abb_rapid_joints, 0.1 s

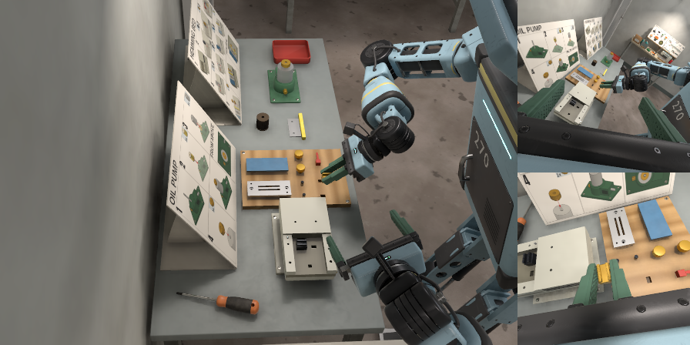R joints 65 42 -82 135 11 -93 -95, 414 -145 117, 72 1 -69, 1 -100 -1, 19. L joints 55 52 -9 108 -60 79 -20, 434 235 405, 15 -93 -32, -93 -25 27, 110. Torso joints 497. Base. Camera 667 791 1193, -5 -66 -75, -100 5 3
T_ROB_R: MoveAbsJ [64.9,42.3,-82.3,135.3,11.4,-93.2,-95.1], vmax, fine, tool0;
T_ROB_R: g_MoveTo 18.9;
T_ROB_L: MoveAbsJ [55.0,52.2,-9.1,108.0,-59.8,78.7,-19.7], vmax, fine, tool0;
T_ROB_L: g_MoveTo 110.0;
Set_torso [496.5];
Set_base [0.0,0.0,0.0];

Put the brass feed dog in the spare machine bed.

T_ROB_R: MoveAbsJ [67.5,32.8,-81.4,130.8,13.4,-98.9,-95.6], vmax, fine, tool0;
T_ROB_R: g_MoveTo 0.0;
Set_base [0.0,-0.1,0.0];
